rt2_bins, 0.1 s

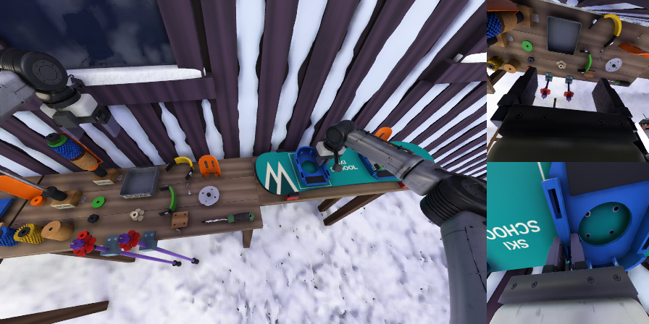R 612 -396 72, 0 0 -100, 0 100 0, 13. L 625 384 319, 0 0 -100, 0 -100 0, 94. Base. Head -6 55. Camera 232 -8 661, 57 -6 -82, -11 -99 0

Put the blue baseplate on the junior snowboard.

0 129 128 126 128 128 128 254 128 128 128 128 128 128 0 128 128 128 128 128
